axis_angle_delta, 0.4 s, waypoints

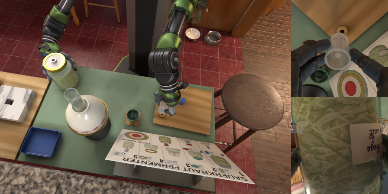R 439 -176 842, 49 80 -34, -85 52 1, 100, tips 0 -58 145, 12 59 147, -12 59 147. L 382 314 882, 1 0 -100, 57 82 0, 25, tips 0 21 145, 12 -21 146, -12 -20 147. Base. Camera 661 332 1534, -39 -14 -91, -46 89 6

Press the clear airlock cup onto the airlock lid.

right position: 0.0 0.0 0.0; rotation: -0.56 -0.31 0.77 0.9; gripper: 8.5; thumb: 0.0 3.4 -0.1; index: 0.0 -2.8 0.0; middle: 0.0 -2.9 0.0
left position: -0.7 -8.0 4.6; rotation: 0.02 0.00 -1.00 14.9; gripper: 1.0; thumb: 0.0 -2.5 -1.2; index: 0.0 2.1 -0.8; middle: 0.0 2.2 -0.9
base: 0.0 0.0 0.0
